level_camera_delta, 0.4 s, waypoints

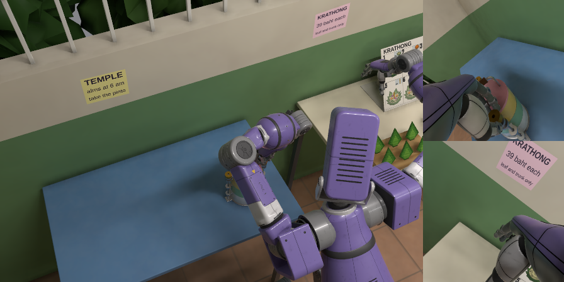R 623 1207 1237, 0 100 0, -40 0 92, 96, tips 15 -12 123, 21 106 124, 4 106 125, -13 107 122. L 173 1311 941, 0 100 0, 97 0 26, 18, tips 15 -31 124, 24 -64 125, 6 -64 125, -10 -43 56. Base. Camera 1502, -2 79 62, 100 2 0

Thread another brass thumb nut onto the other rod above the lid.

Rt500500500i500500500r500500500 L500502500500500500485t503473490i497515495m500513495r500500500
